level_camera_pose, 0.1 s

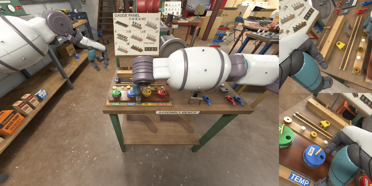R -4 410 427, 1 100 0, 1 0 100, 78, tips 22 8 154, 29 106 155, 6 107 155. L -222 293 542, -1 100 0, -71 0 -71, 12, tips 21 -35 153, 23 -80 155, 8 -54 93. Base. Head 0 43. Camera 448, 0 68 73, 100 0 0
R499602357501600500501500600078t500500500i500500500m500500500 L444573385499600500429500429012t500500500i500500500m500500500 B500500500 E500500

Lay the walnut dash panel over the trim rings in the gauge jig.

R499602357501600500501500600064t502523499i500486500m500492500 L444573385499600500429500429011
